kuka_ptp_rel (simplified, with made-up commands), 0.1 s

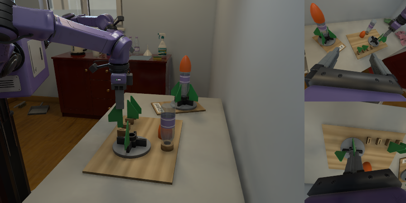R joints 147 56 29 110 -39 -87 64, 466 -317 174, -2 1 -100, 9 100 1, 2. L joints 125 59 68 118 103 43 -10, 516 82 309, 41 -68 -61, -81 -58 10, 94. Torso joints 744. Base. Camera 437 -1103 486, 17 92 -36, 98 -18 0

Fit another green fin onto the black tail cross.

R: PTP_REL {A1 -0.43, A2 -0.02, A3 -0.64, A4 0.18, A5 -0.97, A6 1.18, A7 1.56}
R: GRIP(0.1)
L: PTP_REL {A1 -0.01, A2 0.00, A3 0.01, A4 -0.03, A5 0.04, A6 0.02, A7 -0.06}
